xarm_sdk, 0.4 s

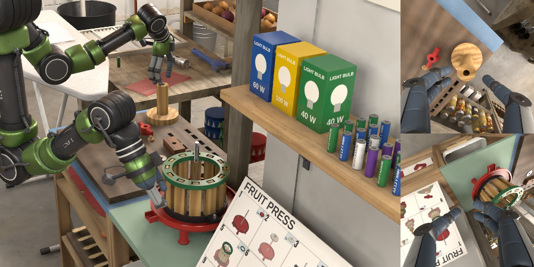R 330 -478 1032, 48 22 -85, 13 94 31, 22, tips 0 -20 145, 12 19 147, -12 19 146. L 658 273 980, 0 0 -100, 81 59 0, 56, tips 0 37 145, 12 -36 146, -12 -36 147. Base. Camera -115 -1528 1773, 41 79 -46, 90 -44 3
right.set_servo_cartesian([329.8, -477.7, 1031.8, 159.9, 24.8, 163.5])
right.set_gripper_position(146)
right.move_thumb(0.0, -19.9, 144.9)
right.move_index(11.5, 18.8, 146.7)
right.move_middle(-11.5, 18.9, 146.4)
left.set_servo_cartesian([657.5, 273.2, 980.5, -180.0, 0.0, 126.3])
left.set_gripper_position(376)
left.move_thumb(0.0, 36.9, 145.3)
left.move_index(11.5, -35.8, 146.3)
left.move_middle(-11.5, -36.1, 146.8)
base.move(0.0, 0.0, 0.0)

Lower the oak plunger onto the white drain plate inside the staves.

right.set_gripper_position(145)
right.move_thumb(0.0, -20.0, 144.9)
right.move_index(11.5, 18.4, 146.6)
right.move_middle(-11.5, 18.5, 146.3)
left.set_servo_cartesian([657.6, 271.6, 948.5, -179.9, 0.0, 126.3])
left.set_gripper_position(378)
left.move_thumb(0.0, 37.1, 145.3)
left.move_index(11.5, -36.2, 146.4)
left.move_middle(-11.5, -36.5, 146.3)
base.move(-0.1, -0.1, 0.0)
